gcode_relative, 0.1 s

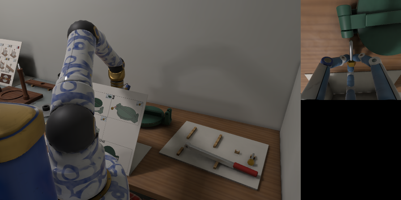R 610 46 45, -6 -1 -100, -76 -65 5, 12, tips 0 -11 145, 11 7 144, -16 9 146. Base. Camera -388 -242 640, 89 12 -44, 14 -99 1

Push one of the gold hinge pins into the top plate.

G91 G1 X1.3 Y0.5 Z1.4 A-0.2 B0.7 C2.0 S0.0
